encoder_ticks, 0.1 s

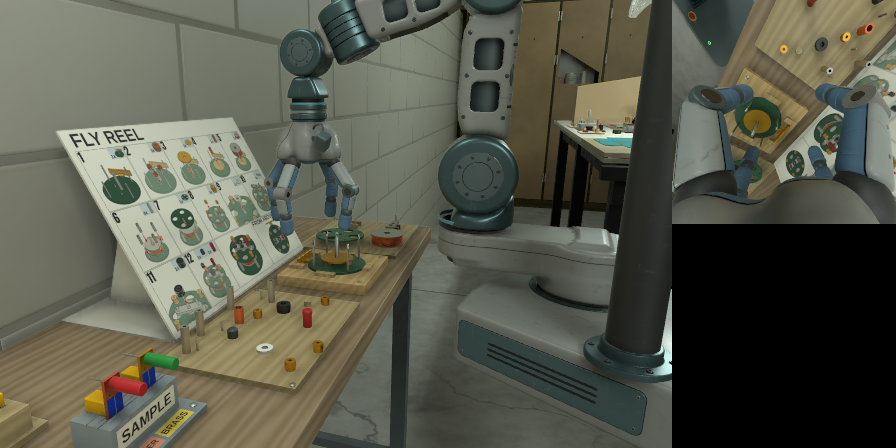R joints -25 -10 -9 124 1 65 14, 430 225 121, 1 0 -100, 93 36 0, 112, tips 0 -65 158, 66 0 158, 0 66 158, -67 0 158. Torso joints 583. Base. Camera -233 713 317, 75 -62 -25, -64 -77 -1
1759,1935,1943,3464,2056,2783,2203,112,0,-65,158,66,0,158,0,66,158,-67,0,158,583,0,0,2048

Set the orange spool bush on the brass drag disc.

1719,1925,1968,3439,2044,2784,2235,93,0,-54,158,54,0,158,0,55,158,-56,0,158,583,0,0,2048
